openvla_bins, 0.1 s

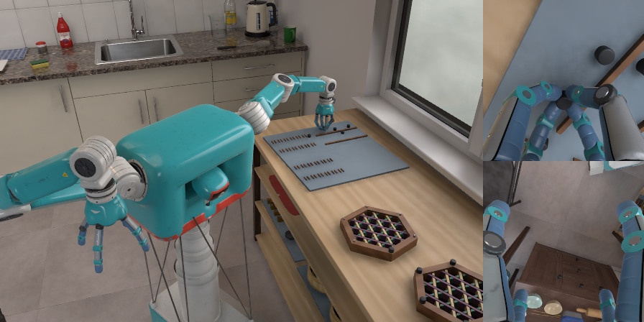R -277 178 950, 3 86 51, 99 6 -15, 126, tips 0 -73 123, 72 0 123, 0 72 123, -72 0 123. L 391 -160 2094, 4 86 51, 99 -12 11, 10, tips 0 12 122, 12 0 122, 0 -11 122, -12 0 122. Base. Camera 974, -3 -86 -51

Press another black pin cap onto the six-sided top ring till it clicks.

128 128 128 128 128 128 255 128 128 128 128 128 128 128 128 128 128 128 128 129 122 117 128 132 130 0 128 128 128 128 128 128 128 128 128 128 128 128 128 128 128
